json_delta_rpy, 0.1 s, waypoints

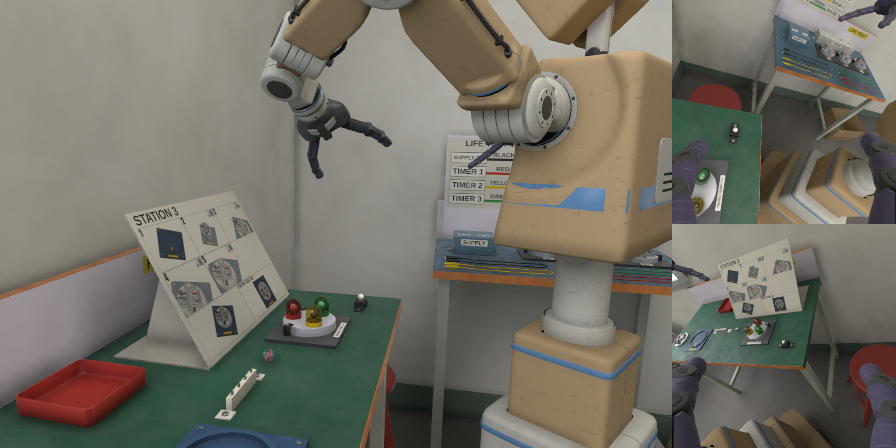R 349 -199 366, 38 78 -50, 67 -60 -44, 126, tips 0 -74 146, 0 74 147. L 341 292 363, 18 -80 -57, -76 -48 44, 126, tips 0 73 146, 0 -73 147. Base. Camera -321 958 395, 71 -68 -17, -69 -73 1

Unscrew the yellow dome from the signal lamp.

{"right": {"position": {"x": 0.1, "y": 0.1, "z": 0.0}, "rotation": {"roll": 0.0, "pitch": -0.1, "yaw": 0.0}}, "left": {"position": {"x": 0.1, "y": 0.2, "z": -0.1}, "rotation": {"roll": 0.0, "pitch": -0.1, "yaw": 0.0}, "grip": 0.81, "thumb": {"thumb_x": 0.0, "thumb_y": -14.3, "thumb_z": 0.3}, "index": {"index_x": 0.0, "index_y": 15.6, "index_z": 0.3}}, "base": {"forward": 0.1, "left": 0.3, "turn_left": -0.1}}
